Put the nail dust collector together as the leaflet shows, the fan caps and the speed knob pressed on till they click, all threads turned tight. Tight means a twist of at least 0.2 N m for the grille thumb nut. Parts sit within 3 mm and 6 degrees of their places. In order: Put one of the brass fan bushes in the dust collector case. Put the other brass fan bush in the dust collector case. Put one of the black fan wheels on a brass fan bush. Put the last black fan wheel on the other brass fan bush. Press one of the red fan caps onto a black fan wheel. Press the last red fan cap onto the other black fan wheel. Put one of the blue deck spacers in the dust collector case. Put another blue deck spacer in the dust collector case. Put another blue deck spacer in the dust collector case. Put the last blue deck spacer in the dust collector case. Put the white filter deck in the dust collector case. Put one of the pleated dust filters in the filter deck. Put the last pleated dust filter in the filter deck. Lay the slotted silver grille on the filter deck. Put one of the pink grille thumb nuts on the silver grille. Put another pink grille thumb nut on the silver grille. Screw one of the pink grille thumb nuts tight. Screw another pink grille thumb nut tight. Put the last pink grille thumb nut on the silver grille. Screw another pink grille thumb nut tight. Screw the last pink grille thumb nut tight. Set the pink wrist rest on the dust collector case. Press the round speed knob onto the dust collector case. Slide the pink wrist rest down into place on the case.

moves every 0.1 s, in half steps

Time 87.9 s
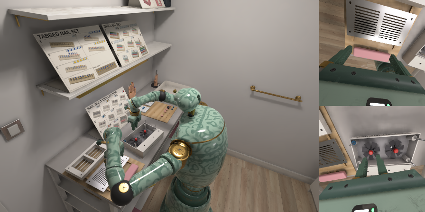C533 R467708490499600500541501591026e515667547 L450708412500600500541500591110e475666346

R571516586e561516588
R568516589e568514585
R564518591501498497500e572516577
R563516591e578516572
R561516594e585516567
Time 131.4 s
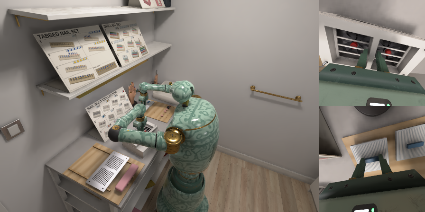C533 R474731601500600500540500592039e546681602 L478725497505600497553500584025e450668432

R499410449500502500500 L500440494
R500420425500504500500 L498418486e504444488
R498440404499504498500 L496412463501502502500e505440464
R497460391499506498500 L495426439e505446438
R498478387 L490456416501502502500e504472414
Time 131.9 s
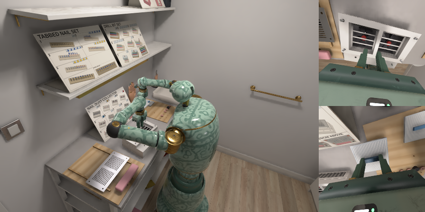C533 R473713581500600500544500590039e542669601 L477706490504600498554500584025e451655424

R497490385500504500500 L484482401e507496398
R496496383497504499500 L474496396e512512392
R496494383497504499500 L464500400498502501500
R496494383500504500500 L454502402499502503500
R497496385500504500500e445488455 L448504407
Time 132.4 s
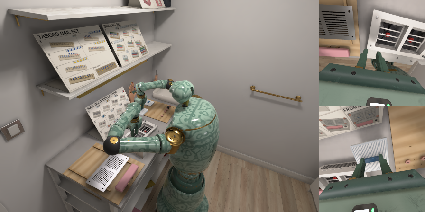C533 R472711551500600501547499588039e530665593 L469704465503600499555499583025e455657395

R497496385498504501500e446492451 L442504409499502503500
R498496387498504501500e445488444 L439504412
R498496387498504501500e445484438 L437504413499502503500
R497496385498504501500e446484431 L435508412
R496496387500504500500e451484427 L437512418
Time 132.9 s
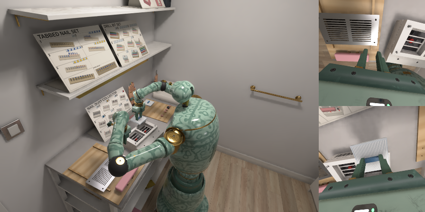C533 R471710520500600500551500586039e515661577 L453705442501600500557499582025e467663373

R498498387500504500500e453488420 L442516424499502503500
R498502387498504501500 L459522445
R496504387498506501500 L475522469
R497512406 L490514487
R498520430
